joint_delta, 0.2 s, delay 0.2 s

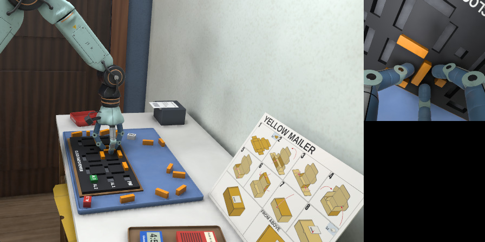R joints -15 18 113 -10 39 -80, 410 96 890, 2 -6 -100, -21 97 -7, 28, tips 0 -25 147, 18 11 146, -18 11 146. Torso joints 227. Base. Camera 417 -1121 1463, 18 92 -35, 98 -15 10

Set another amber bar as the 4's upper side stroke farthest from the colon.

R490476503504520495501t500501500i502500501m499501500 B500500500
